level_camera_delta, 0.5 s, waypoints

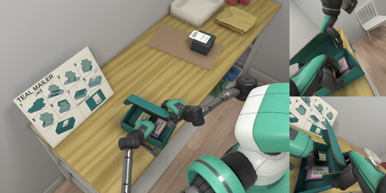R 122 1014 627, -13 98 12, -47 -17 87, 55, tips 15 13 124, 20 88 125, 4 80 125, -13 76 122, -27 79 109. L 38 1056 550, 11 97 21, -47 24 -85, 30, tips 15 -25 124, 21 -69 126, 4 -70 126, -12 -70 122, -28 -72 109. Base. Camera 1149, 1 81 59, 100 -1 0

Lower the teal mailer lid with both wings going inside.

R500502500500500500497t500501500i500496500m500499500r500500500l500500500 L502533503495500503501t500500500i500500500m500500500r500500500l500500500 B500500500
